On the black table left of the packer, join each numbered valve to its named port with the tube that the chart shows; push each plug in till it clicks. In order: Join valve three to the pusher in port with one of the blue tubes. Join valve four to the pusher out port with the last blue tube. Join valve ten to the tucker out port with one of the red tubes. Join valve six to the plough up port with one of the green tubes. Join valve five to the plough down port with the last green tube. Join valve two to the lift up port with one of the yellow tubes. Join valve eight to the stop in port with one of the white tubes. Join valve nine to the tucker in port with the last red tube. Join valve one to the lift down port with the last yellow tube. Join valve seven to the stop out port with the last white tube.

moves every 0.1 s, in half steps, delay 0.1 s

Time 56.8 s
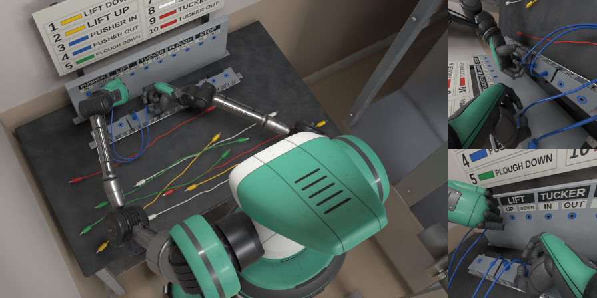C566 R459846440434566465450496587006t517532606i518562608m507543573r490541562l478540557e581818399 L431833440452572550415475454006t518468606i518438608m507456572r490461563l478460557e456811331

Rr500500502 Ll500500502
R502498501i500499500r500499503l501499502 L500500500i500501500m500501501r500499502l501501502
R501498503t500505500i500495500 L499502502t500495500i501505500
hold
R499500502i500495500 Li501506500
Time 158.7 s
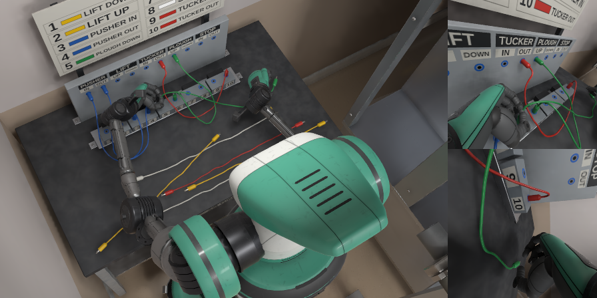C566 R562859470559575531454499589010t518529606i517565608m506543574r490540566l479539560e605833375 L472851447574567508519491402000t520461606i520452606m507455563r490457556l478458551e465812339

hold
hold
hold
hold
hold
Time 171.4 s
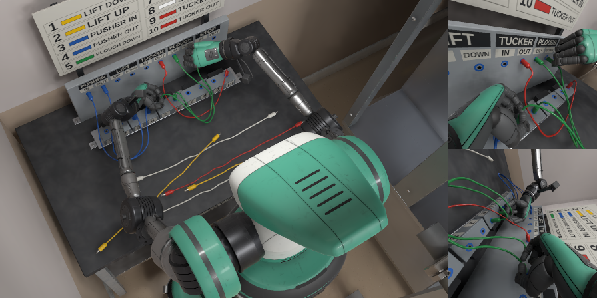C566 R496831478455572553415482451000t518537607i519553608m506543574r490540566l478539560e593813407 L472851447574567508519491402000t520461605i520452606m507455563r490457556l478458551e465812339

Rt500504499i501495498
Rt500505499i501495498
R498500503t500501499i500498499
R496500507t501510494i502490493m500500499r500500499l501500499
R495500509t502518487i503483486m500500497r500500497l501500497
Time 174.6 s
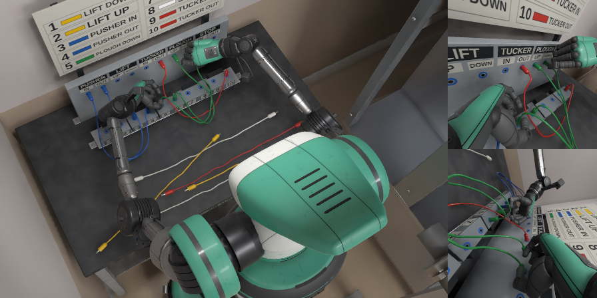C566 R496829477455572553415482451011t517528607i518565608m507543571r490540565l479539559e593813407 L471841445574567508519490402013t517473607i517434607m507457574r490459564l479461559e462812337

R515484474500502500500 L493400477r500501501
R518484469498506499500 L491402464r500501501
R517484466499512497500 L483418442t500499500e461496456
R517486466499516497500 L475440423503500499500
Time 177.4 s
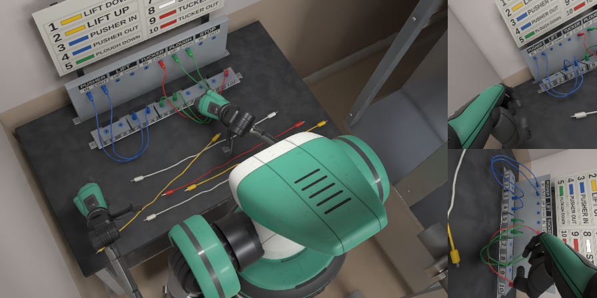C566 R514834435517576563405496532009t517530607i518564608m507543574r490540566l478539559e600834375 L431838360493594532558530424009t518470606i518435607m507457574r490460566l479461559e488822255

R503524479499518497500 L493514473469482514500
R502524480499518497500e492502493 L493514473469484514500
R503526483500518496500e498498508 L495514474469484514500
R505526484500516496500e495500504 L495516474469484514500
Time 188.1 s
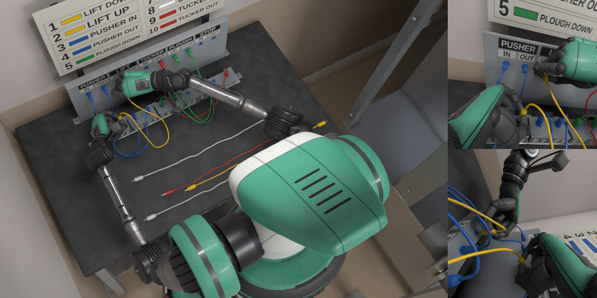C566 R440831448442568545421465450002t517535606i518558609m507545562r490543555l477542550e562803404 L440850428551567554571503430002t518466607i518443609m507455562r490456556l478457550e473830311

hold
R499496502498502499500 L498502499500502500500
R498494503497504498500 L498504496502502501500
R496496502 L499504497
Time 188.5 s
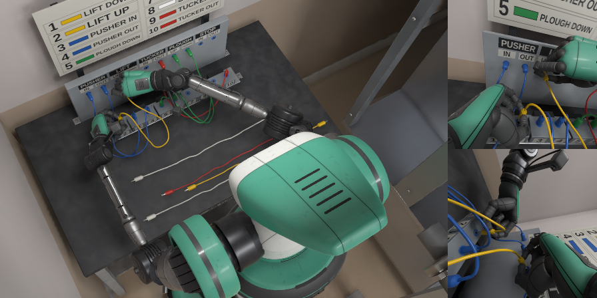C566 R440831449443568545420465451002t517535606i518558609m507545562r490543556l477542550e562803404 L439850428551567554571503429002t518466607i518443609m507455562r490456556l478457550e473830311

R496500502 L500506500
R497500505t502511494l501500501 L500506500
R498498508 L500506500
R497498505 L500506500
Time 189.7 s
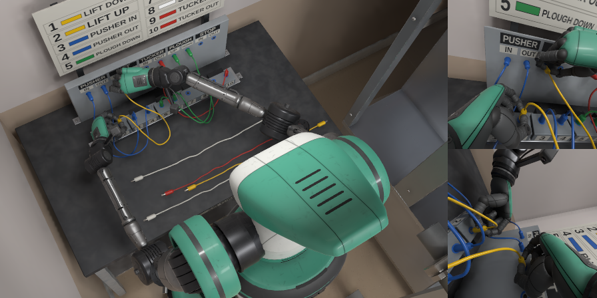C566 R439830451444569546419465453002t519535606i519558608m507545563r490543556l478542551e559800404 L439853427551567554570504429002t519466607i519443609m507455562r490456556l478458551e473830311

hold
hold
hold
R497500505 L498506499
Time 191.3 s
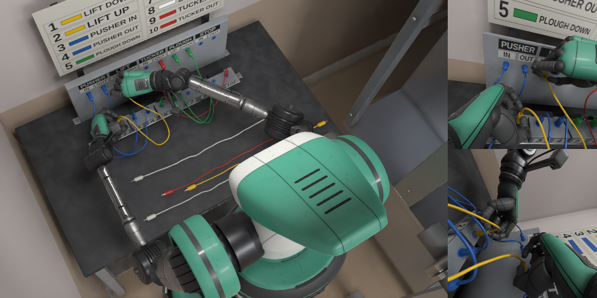C566 R441831447444569546419465453007t518531607i518562608m507544566r490542558l478541553e562803405 L439849428551567554571503429007t517469606i518437608m506456574r490460566l479461559e473830311

R502500497m499500506r500499507l500500503
Rl500500503
Rr500499503l500500502
Rm500500501r500500502 L500498500
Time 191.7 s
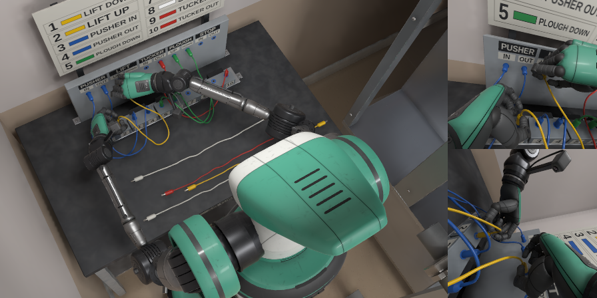C566 R441831447444569546419465453007t518532607i518563608m506543573r490540565l478540558e564804405 L439848428551567554571503429006t517468606i518438608m506456574r490460566l479461559e473830311

Rr500500501
Rl501500501
R500498500
hold
Rl500499501
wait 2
R503498499
Rt500503499i500497500 L498498499t500498500i500503500
R501500498502498501500t500505499i501495500 L497498501498498499500t500496500i500505500
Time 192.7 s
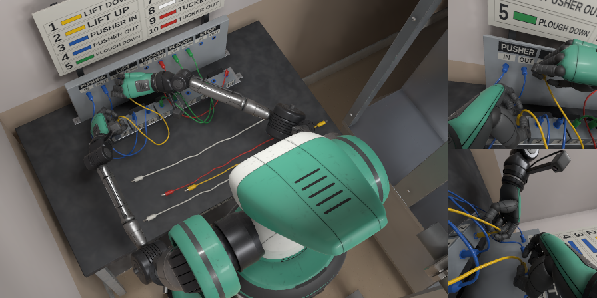C566 R441831447444569546419465453006t518532607i518563608m506543574r490540566l478539560e564804405 L439848428551567554571503429006t517468606i518438608m506456574r490460566l479461559e473830311

Rt500504500
R500500500500500500500i501495500 L500500500500500500500t500497500i500505500
R499498502t500501500i500495500 L500502500i500505500
R498498503t500501500i500495500 L500506500t500498500i500505500
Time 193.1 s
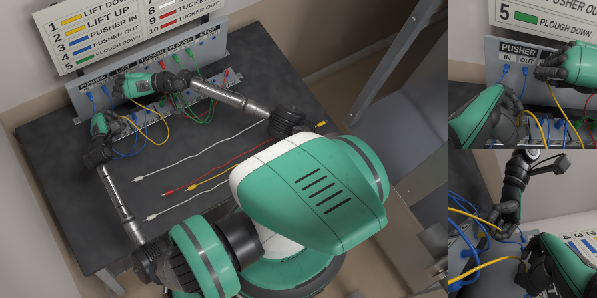C566 R441831447443568546419465452000t518536607i519558608m506543574r490540566l478539560e564804405 L439848428551567554571503430000t517465606i518442608m506456574r490460566l479461559e473830311

R496500507t500502500i501495500 L500508500t500498500i501505499
R494500510t500500499i501498499 L500512500t500497500i501505499
R494498515t501510494i502490494m500500498r500500498l501501498 L500516500i501505499
R492498518t502520487i503483487m500500497r500500497 L499522502t500499500i500501500
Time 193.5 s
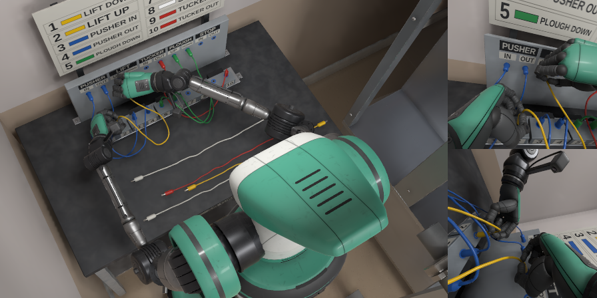C566 R441831447443569545420465452000t518536607i520553608m506543574r490540566l478539560e563803405 L439849428551567554571503430000t518462606i519447608m506456574r490460566l479461559e473830311

R489502519t502524484i504480485m500500497l501501497 L499530502t500492496i501508495m500500499r500500499l500500499
R490502522i504482487m500500497r500500497l501500497 L499534502t501483490i503516488m500500497r500500497l500500497
R489500523m500500497r500500497 L499536502t502477484i505521483l501500497
Rm500500497r500500497l500500498 Lt502478485m500500497r500500497
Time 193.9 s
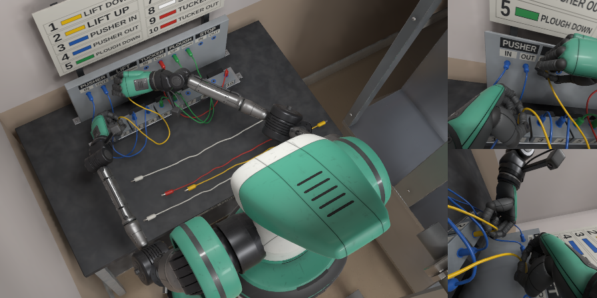C566 R440831448443569545420465452000t520539605i520550604m506543570r490540562l479540556e560801404 L439851428550566555571504430000t519461605i519448607m506456572r490460564l479461558e473830311

Rt501522485i504482488m500500497r500500497l500500498 Lt502479486i505520485m500500497r500500497l501499497
Rm500500497l500500498 Lm500500497
Rm500500497r500501497l500501498 Lm500500497r500500497
Rt501523484i504482487m500500497l500501498 Lm500500497r500500497l500500498
Rm500501498r500501498l500501498 Lm500500497l500500498
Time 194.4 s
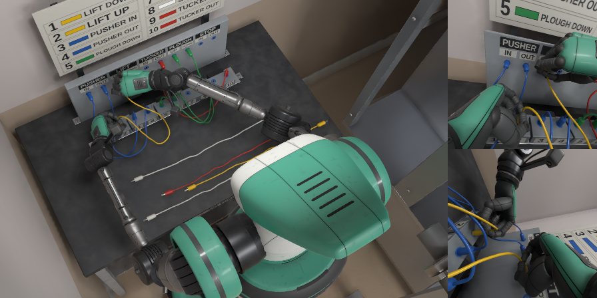C566 R439831448443569545420465452000t520539606i520549605m506543565r490540559l479540553e559801404 L439851428550567555571505430000t520461604i519449606m506456568r491460560l479460554e473830311

Rr500501498 Lm500500497r499499497
Rm500501499l500501499 Lm500500497l500499499
Rm500501499r500501499 Lm500499498l500499499
Rr499502499 Lm500499498r500499499
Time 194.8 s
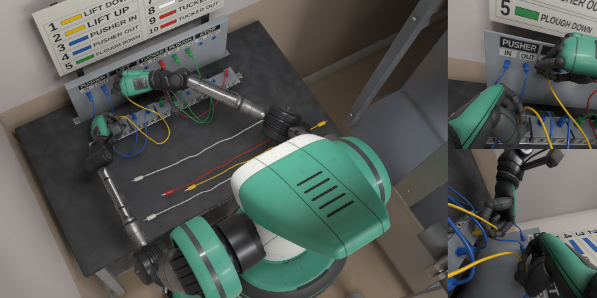C566 R439831448443569545420465452000t520539606i520549605m506545563r490542556l478541551e559801404 L439851428550567555571505430000t520461604i519449606m506456564r490459557l479460552e473830311

Lr500498499l500499499
hold
hold
hold
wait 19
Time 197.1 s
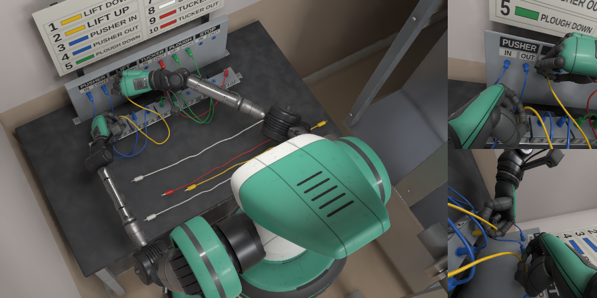C566 R439831448443569545420465452000t520539606i520549605m506545562r489543556l478542551e559801404 L439851428550567555571505430000t520461604i519449606m506455562r490457556l478458551e473830311

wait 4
L499526502
R498498511t500520486i503485489m500500501r500499501l500500501 L499514502t501482489i504517488m500500501r500500501l500500501
R502500501t499509494i501497497m500501504r500500503l501498503 L499500502t499493496i501505496m500501505r500501504
R503498499t498496500i499510502m500499506r500498505l501498507 L499498502t498505501i499492500m500501510r500502508l501502505
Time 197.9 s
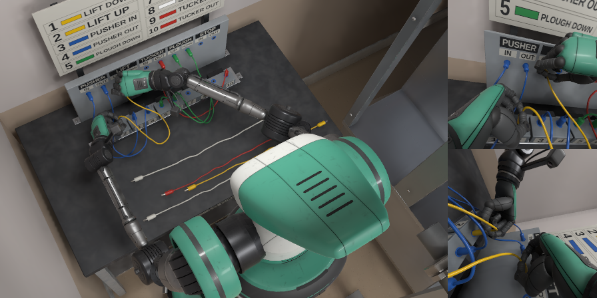C566 R439831448443568546419465452000t520539606i520550605m506545563r490543556l478542552e560802404 L439851428550567554571504430000t520461604i519448607m506455563r490457557l478458551e473830311

R506494497t497491502i497514503m500499508r500498508l501499504 L498494499t498509502i499487501m500501509l501502507
R520486486t497488503i497515503m500500506l500500502 L496478491t497511503i498486501
R536482474t498491501m500500505r500499505l500500502e553514520 L498464483501500503500t498509502i499492501m500500502r500501503l500501504
R560482468500504500500t499498499i499502500m500500502r500500502e582526522 L505456475499502513500t499502500i499498500m500500502r500500502l500500502
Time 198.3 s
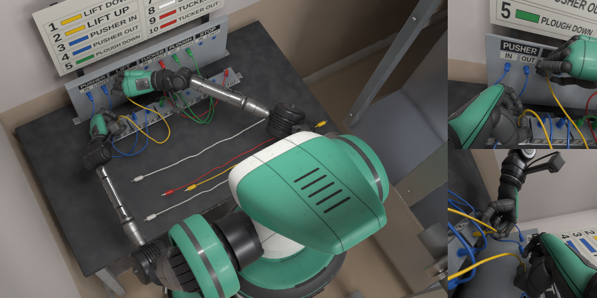C566 R442829447443568546419465452010t518530608i518564608m506545571r490540564l478540556e564804405 L438848427550567554571503430009t517470607i518435607m506457573r490459564l479461558e473830311

R581486464499510502500t500501498m500499502e598540511 L510456471495504525500i500501500
R593496468499520502500t500502499i500498500l501500501e597558485 L513462470494504531500t501498499
R593500475498530503500 L514470471494504534500t501499500
R591504483498538503500 L513480470494504534500
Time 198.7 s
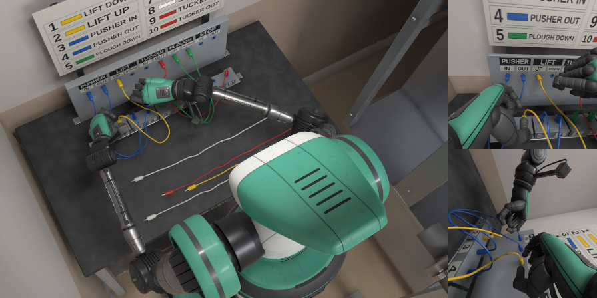C566 R460827440448568551415464461010t517529606i517565608m506544574r490540566l478540559e583812407 L440840421538577551568514428010t517471606i518435607m506457574r490459566l479461560e472831305

R589506490499540502500l500499501 L514482469493504533500
R590510497497540501500 L516486468492502534500
R590514501496540500500 L518490469490500533500
R590516504494540499500 L519496467488500532500
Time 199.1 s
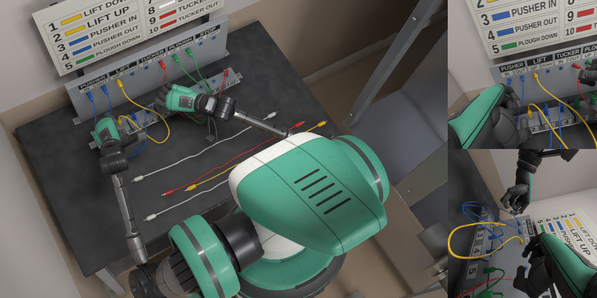C566 R480828438462568563409461487009t517530606i517564608m506544574r490540566l478539560e597826393 L442837414517587546561527426010t518471606i518435607m506457574r490459566l479461560e472831298

R589516506494538499500 L519500467486500531500
R588518507493538496500e526526427 L517504466485500530500
R588520507492540493500 L517506466485498530500
R586522508492540491500 L517512466483498529500
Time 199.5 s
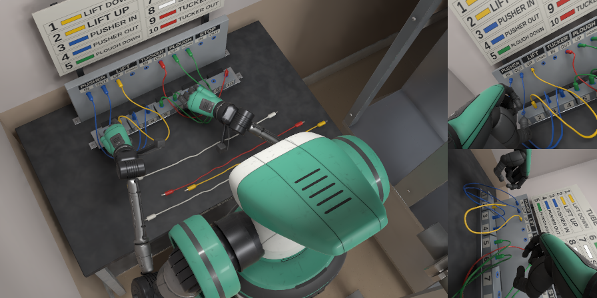C566 R500832440481572567409462515009t517530606i517564608m506544574r490540566l478539560e605832378 L445837406495593536555533423010t518471606i518435607m506457574r490459566l479461560e474832292

R585522510492538491500 L518516469479498527500
R584522512493536489500 L516518472477498528500
R582522513491536488500 L515520474476498525500
R580522514490538485500 L513522473474498524500
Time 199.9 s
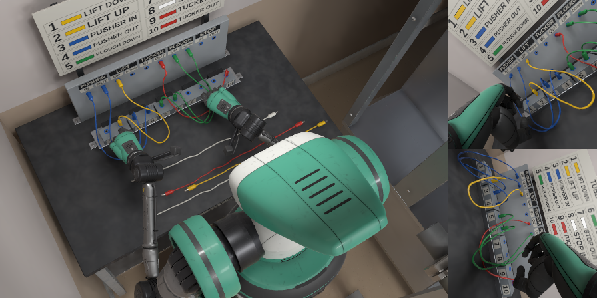C566 R518836442503576564414469541009t517530606i517564608m506544574r490540566l478539560e609835366 L448840399475594522549532419010t518471606i518435607m506457574r490459566l479461560e476832288

R578522513491538483500 L512522475474498524500
R577524510491536483500 L513524478474500522500
R578524513491534483500 L513526478472500521500
R576526512490534481500 L512526479472500521500
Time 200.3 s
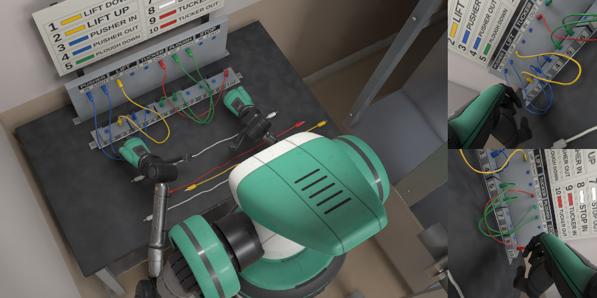C566 R538842444530579554427482566009t517530606i517564608m506544574r490540566l478539560e609836360 L450846392457590501545522413010t518471606i518435607m506457574r490459566l479461560e476832289

R576528512491534479500 L513526482470502520500
R575532511493534480500 L510528483471502518500
R577536510494532483500 L509530484471502518500
R575546507495524485500 L510538483471502518500
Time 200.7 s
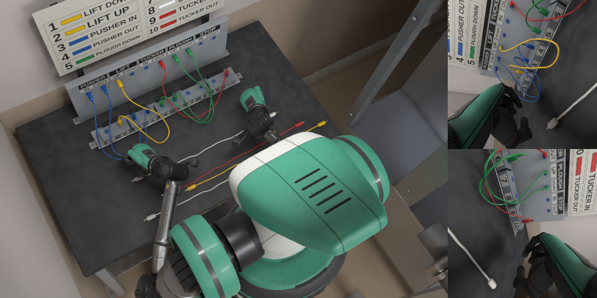C566 R556848447551576539444495583009t517530606i517564608m506544574r490540566l478539560e609836358 L452852387444581483541509409010t518471606i518435607m506457574r490459566l479461560e476832291

R568556503496514491500 L510544483473504514500
R547558499 L507546488483502509500
R523552497501502498500 L504542493494500503500
R505530499 L502528497
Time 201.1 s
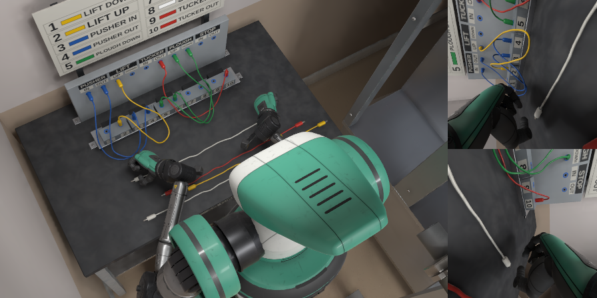C566 R566859447557575535449499586009t517530606i517564608m506544574r490540566l478539560e614835355 L453860384438574473540500408010t518471606i518435607m506457574r490459566l479461560e476833292

hold
R498500499
hold
R500502500 L502500501
R500512500500496500500 L500512500500496500500
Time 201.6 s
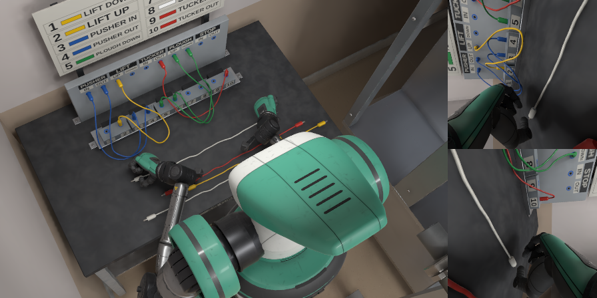C566 R566861446557574535450498586009t517530606i517564608m506544574r490540566l478539560e615835353 L453862384438574473540500408010t518471606i518435607m506457574r490459566l479461560e477833291

R500522500499494502500 L497524501500492500500
R501526498 L499526502
R501524498 L502522501e497500501
R500518500 L501516498
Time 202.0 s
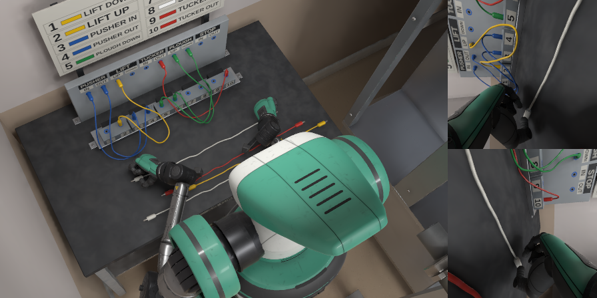C566 R566865447556575536447498585009t517530606i517564608m506544574r490540566l478539560e616834353 L453866384439574471543500410010t518471606i518435607m506457574r490459566l479461560e479833292

R500512500 L498510499
L500506500
hold
hold
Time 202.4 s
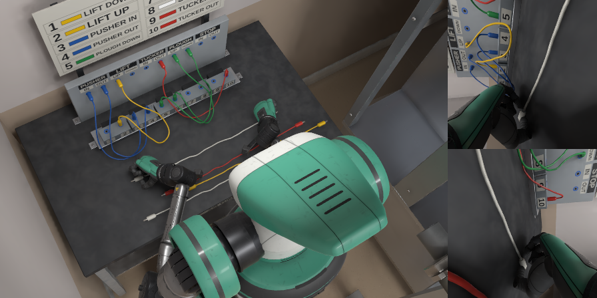C566 R566868447556575536447498585009t517530606i518564608m506544574r490540566l478539560e616834352 L453869384439574471543500410010t517470606i518435607m506457574r490459566l479461560e478833292

Rt500502500i500497500 Lt500498500i500502500
Rt501505500i501495500 Lt500496500i500505500
hold
Rt500503500i500495500 Lt501497500i501505500
Ri500495500 Li501505500
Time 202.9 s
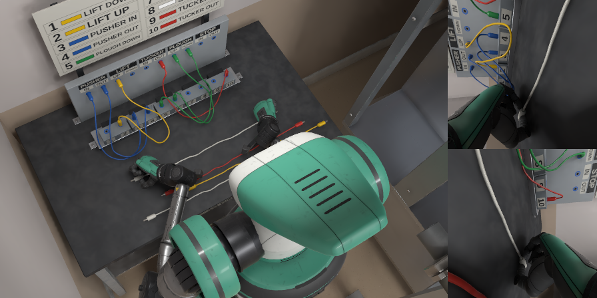C566 R566868447556575536447498585003t518534606i518560608m506544574r490540566l478539560e616835352 L453869384439574471543500410004t517467606i518439607m506457574r490459566l479461560e478833292

Rt500497500i500499500 Lt500498500
R501504498t501506496i502492495m500500499r500500499l501501499 Lt500499499i500503499
Rt502516491i503485490m500500497r500500497l501500497 Lt502489494i502510494m500500497r500500498l500500498
Rt503522487i504480486l501500497 Lt503481488i504518488r500500497l501500497
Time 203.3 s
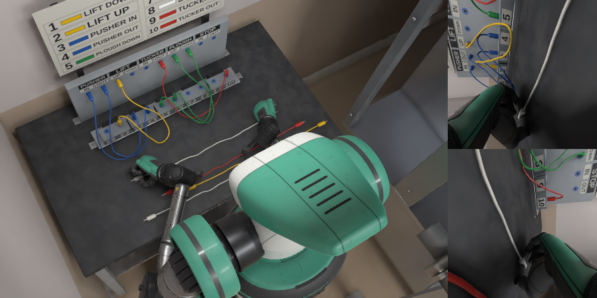C566 R566868447556575536447498585002t518534606i519558607m506544573r490540565l479539558e616835352 L453869384439574471543500410002t517466606i518442607m506457574r490459566l478461559e478833292

Rm500500497r500500497l501500497 Lt503479486i504520486m500500497
R499502497t503522486i504478485m500500497r500500497l501501497 L500500500t503478486i504522485m500500497r500500497l501499497
R497496498m500500497 L502494501i505522485m500500497r500500497
R495488497m500500497r500500497l500500498 L505486503t503478485m500500497l500500498
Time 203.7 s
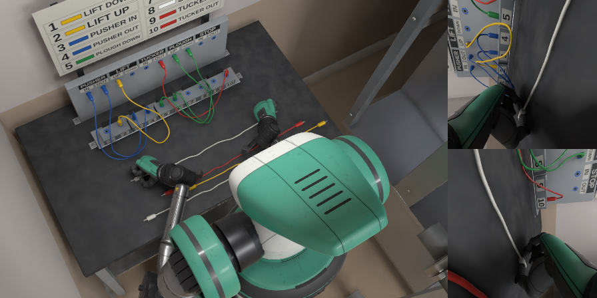C566 R566867446556575536447498585001t518535607i518558608m506544569r490540561l479540555e616835352 L453869384439574471543500410001t518465606i519442608m506457569r490459562l479460556e478833292

R495478497t503521486i505480486m500500497r500501497l500500498 L507476504t503479486i504520486m500500497r500500497l500500498
R493472496t502517489i504483489m500500497l500500498 L507472504t502483489i503517489m500500497l500500498
R493470496t501513492i503487492m500500497r500501497l500501498e497500510 L507472504t502487492i503513492m500500497r500499497l500499498
R493474496t500510494i502490494m500500497l500501498 L507474504t501490494i502511494m500500497r500499497l500499498
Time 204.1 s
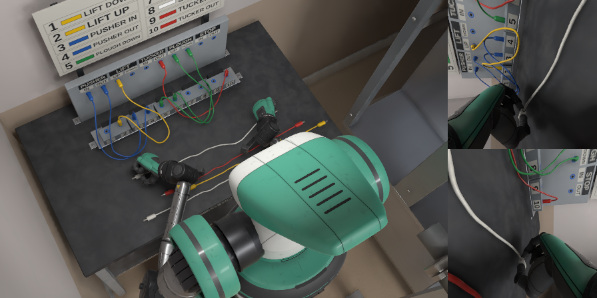C566 R565863446556575536447498585001t518534607i518558608m507544566r490541558l479540553e615835353 L455864385439574471543500410001t518465607i519442608m506456566r490459559l479460553e478833293

R494484499r500501498 L503484502m500500497l500499498
Rm500501498l500501499 L502494501m500499498r500499498
hold
Rr499501499
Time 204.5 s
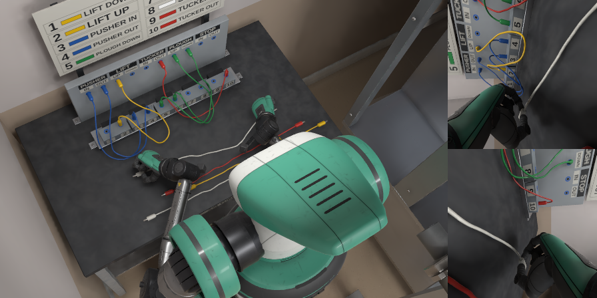C566 R564860445556575536447498585002t518534607i518558608m507544563r490542556l478541551e615835354 L456861385439574471543500410002t518465606i520442608m506456563r490458556l478459551e478833294

R500494500 L502494501
R493470496 L509470505
R483444493500498500500 L516442512
R475428495500486500500 L525422521506498494500
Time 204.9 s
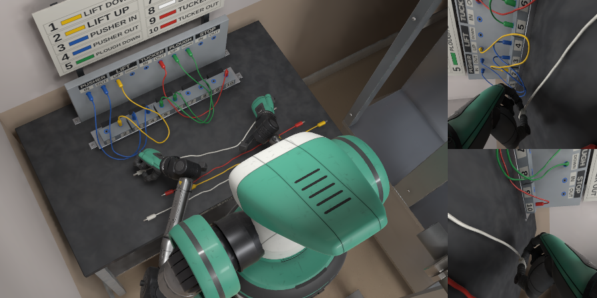C566 R563856445556575536447498585002t518534607i518558608m507545562r489543556l478542551e614835354 L457857386439574471543500410002t518465606i520442608m506456563r490458556l478459551e479834295

R471424497501474503500 L531414530512494488500
R472430500501468503500 L535420535518492481500
R473440503500466504500t501512493i503488493 L535432539523490476500
R470444508501464505500t501514491i503486491 L537444544524488475500
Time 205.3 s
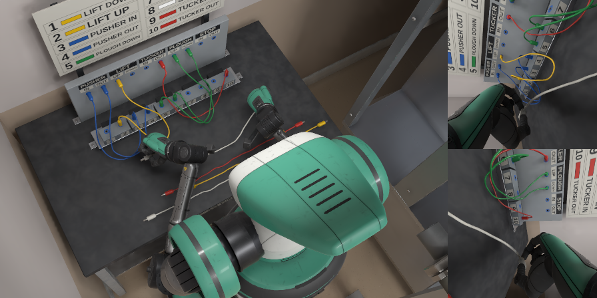C566 R555839445544575548429497571002t518535606i521557608m507545562r489543556l478542551e615834360 L465839394451585479548506413002t518465606i520442608m506456563r490458556l478459551e484834308

R466448510501464505500t501516490i501484489 L538452550524488475500e531494558
R463452516501464505500t503517490i498483488 L540462554524490475500
R461456519501464505500t505520488i502480485 L543468557525490473500
R459458522501464505500t506522486i504478483 L545474561525490473500e518488545
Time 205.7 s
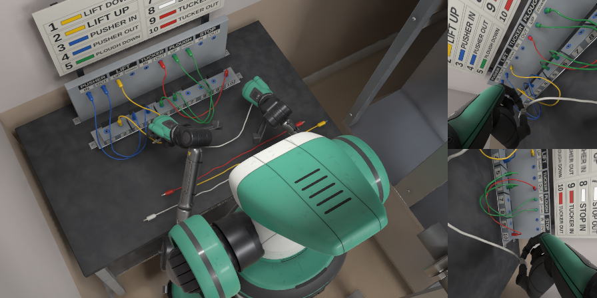C566 R548830447530576558415493552001t515535606i519558609m507545562r489543556l478542551e616833366 L474831404468594490556510418002t518465606i520442608m506456563r490458556l478459551e490833317

R457460526501462505500 L545478561526490476500e492484542
R456464528500462504500 L545482561526490476500t501488494i501512493m500499500r499499500e485484538
R455468529500464504500i505479483 L545486561525490473500t502486492i502514491e486484536
R454472531501464505500 L545486561525490473500t502483490i503516489e485482533
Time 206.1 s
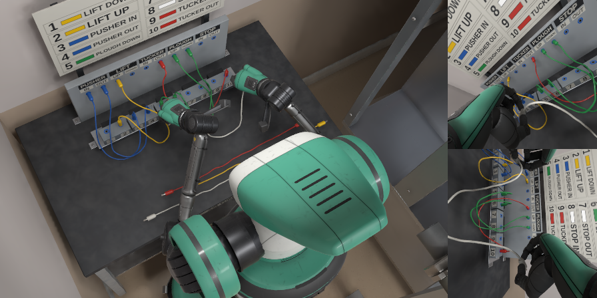C566 R538821453510576565404491526002t518534607i519557608m507545562r489543556l478542551e616830377 L484827419486599507564514425002t518466607i519442608m506455563r490458556l478459551e491830326

R455474534501464505500 L547488562525490473500t502481488i504518488e487482530
R455480538501464505500 L546490564525490473500t502479486i504519486e488480528
R452488539501462505500 L545494566525490473500t502477484i505521484e487482527
R454500540501462505500 L544496567527492474500e488482525
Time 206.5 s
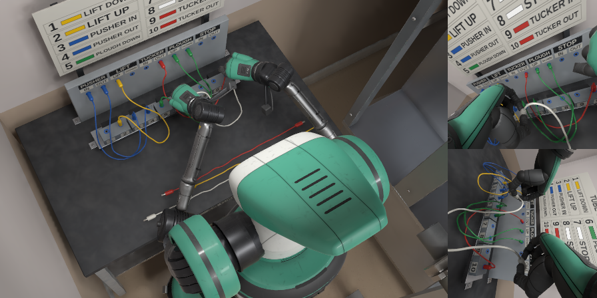C566 R527816460491575566401488500002t519534607i518557608m507545562r489543556l478542551e614826388 L495825433504597524573513433002t518466607i519442608m506455563r490457556l478459551e488826334

R457510542501464505500 L540498567527492474500t503476484i505523483e488482525
R460520544500464507500 L537500568525490473500e488478525
R464530542500462504500t501523483i505480485 L531506569525490473500e488476525
R469536542500462504500 L520516572525490473500e483478520
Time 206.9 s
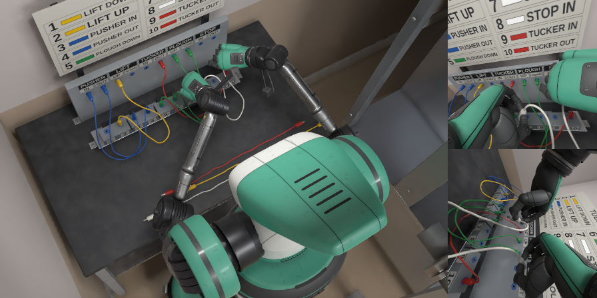C566 R516819470468573560406485469002t520534607i518557608m507545562r489543556l478542551e609819399 L505824451522587545581510442002t518466607i518443608m506455563r490457556l478459551e485820341

R470540543501464505500 L505530570525490473500e479480516
R467544548501472505500 L491552559527490474500e483494502
R467544553501480503500t501525483i505478484 L484568544526490476500e498510487
R471536546502488501500 L486582524517494482500e510520483
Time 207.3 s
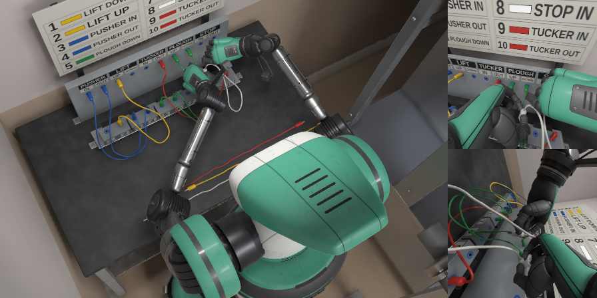C566 R510827479455572553415482451002t520534607i518557608m507545562r489543556l478542551e602816404 L505832464532574560586505449002t518466607i518443608m506455563r490457556l478459551e483817344

R478524534 L492584509511496490500e512518484
R489512519 L499572502e503508490
L501554498t503475482e492498498
Rt501523484i505479485r500501500 L498528499
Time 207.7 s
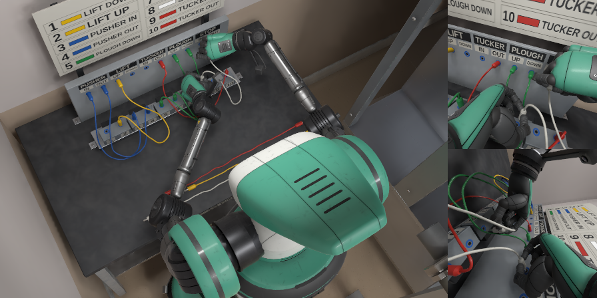C566 R506831486453571552416482448002t520534607i519557608m507545562r489543556l478542551e594812408 L504849467535567565587502451002t518466607i518443608m506455563r490457556l478459551e484820341

Rt501519488i504482489m500501499r500501499l500501500 Lt502478486i505520486r500499499l500499499
Rt500515491i503486492l500501499 L498502499t501482489i503517489m500500499
Rt499513492i502488493 Lt501487493i503513493
hold
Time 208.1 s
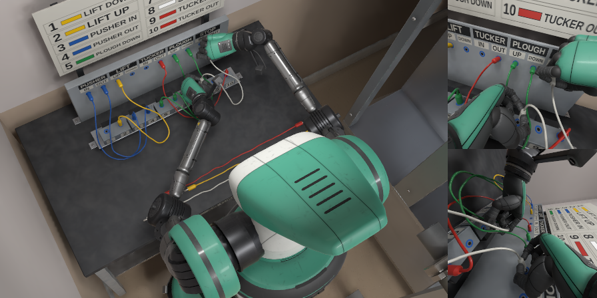C566 R506831486453571552416482448002t519534607i520557608m506546561r490543555l478543550e594812408 L503850466535567565587502451002t518466607i518443609m506455562r490456555l478458550e483820341

Rt500513493m500499501l501499501
Lm500500501
hold
Rt505511495r500500501
